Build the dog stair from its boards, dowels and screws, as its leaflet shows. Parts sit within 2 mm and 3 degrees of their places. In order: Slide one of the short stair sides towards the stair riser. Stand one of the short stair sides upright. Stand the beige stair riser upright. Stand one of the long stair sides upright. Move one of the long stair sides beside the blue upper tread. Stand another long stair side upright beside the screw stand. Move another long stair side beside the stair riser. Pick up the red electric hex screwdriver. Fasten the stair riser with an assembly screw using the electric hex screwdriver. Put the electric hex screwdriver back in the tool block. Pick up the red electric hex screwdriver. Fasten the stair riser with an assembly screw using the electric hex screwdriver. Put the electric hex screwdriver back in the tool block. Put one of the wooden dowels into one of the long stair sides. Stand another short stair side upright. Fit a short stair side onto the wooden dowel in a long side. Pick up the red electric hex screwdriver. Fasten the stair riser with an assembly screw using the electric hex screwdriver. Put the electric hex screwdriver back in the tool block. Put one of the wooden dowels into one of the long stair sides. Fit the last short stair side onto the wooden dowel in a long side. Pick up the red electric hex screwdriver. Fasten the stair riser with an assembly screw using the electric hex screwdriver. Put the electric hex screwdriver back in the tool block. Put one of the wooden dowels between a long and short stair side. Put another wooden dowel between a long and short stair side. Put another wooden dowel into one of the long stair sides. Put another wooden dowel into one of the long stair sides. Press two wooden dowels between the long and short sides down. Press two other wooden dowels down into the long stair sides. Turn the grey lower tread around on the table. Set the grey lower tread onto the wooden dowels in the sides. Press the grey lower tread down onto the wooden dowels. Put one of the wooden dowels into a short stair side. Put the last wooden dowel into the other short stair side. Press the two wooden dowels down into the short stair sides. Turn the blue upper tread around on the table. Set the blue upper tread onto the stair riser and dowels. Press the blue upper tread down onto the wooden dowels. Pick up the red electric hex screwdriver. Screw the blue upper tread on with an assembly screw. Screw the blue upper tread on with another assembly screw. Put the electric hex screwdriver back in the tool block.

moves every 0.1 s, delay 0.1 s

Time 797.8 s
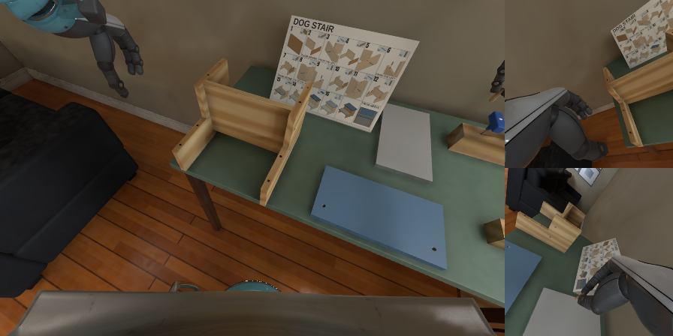C556 R634563344500600500430500571000t516537624i517554625m506545563e631537268 L445557341500600499500499400059t516491624i521417625m504417625e390548283

B501517546
B500513534
B500507521
hold
hold
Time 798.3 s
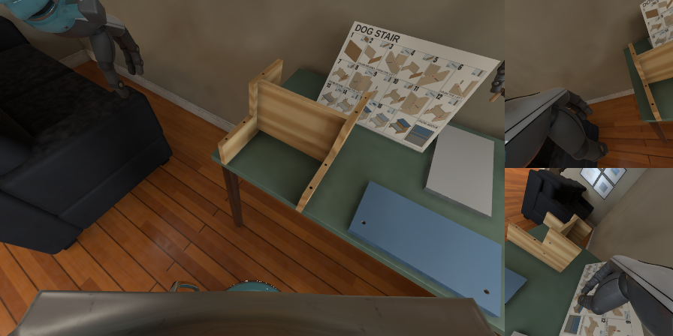C556 R634563344500600500430500571000t516537624i517554625m506545563e634537265 L445557341500600499500499400059t516491624i521417625m504417625e393548286

hold
R499500500
hold
hold
hold
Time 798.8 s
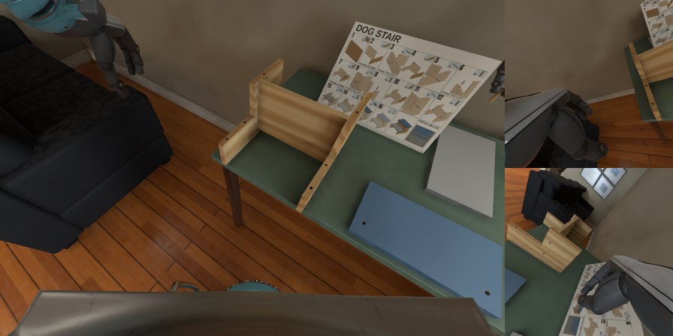C556 R634564344500600500430500571000t516537624i517554625m506545563e633537265 L445557341500600498500498400059t516491624i521417625m504417625e393548286

R486500503
R471500506500499500500
R459500509500498501500
R453500511501498501500
R449500512501498501500t503512496
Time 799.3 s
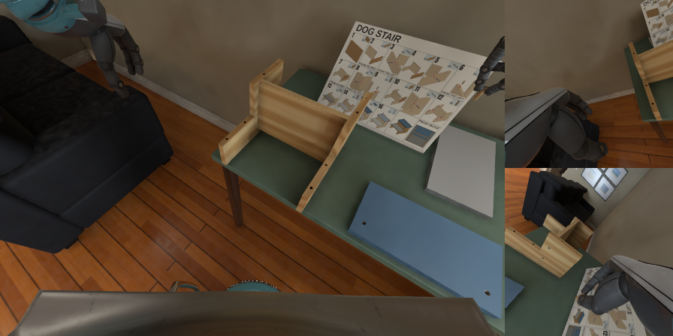C556 R624564346500600500429500571000t516537624i517554625m506545563e633538266 L445557341500600498500498400059t516491624i521417625m504417625e393548286

R447500512501497501500
R447500512500497501500
R446500512500498501500e490501516
R446500512501498501500
R447500512501497501500
